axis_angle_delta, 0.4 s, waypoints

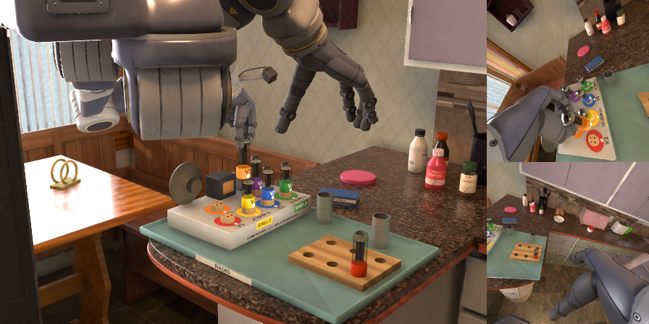R 324 -124 413, 2 26 -96, 100 -4 2, 96, tips 15 -12 123, 21 106 124, 4 106 125, -13 107 122, -28 104 102. L 450 367 249, 0 0 -100, -71 -70 0, 23, tips 16 -28 124, 24 -66 125, 6 -66 125, -10 -42 56, -22 -42 51. Base. Camera -134 -797 603, 43 85 -30, 89 -45 0

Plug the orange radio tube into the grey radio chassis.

right position: 0.0 0.0 0.0; thumb: 0.0 0.0 0.0
left position: -2.4 6.5 -4.2; rotation: 0.06 0.02 1.00 5.1; gripper: 0.8; thumb: 0.2 -2.0 -0.6; index: -0.2 1.1 -0.3; middle: -0.1 1.0 -0.4; ring: 0.0 0.0 0.0; little: 0.0 0.0 0.0
base: 0.0 0.0 0.0
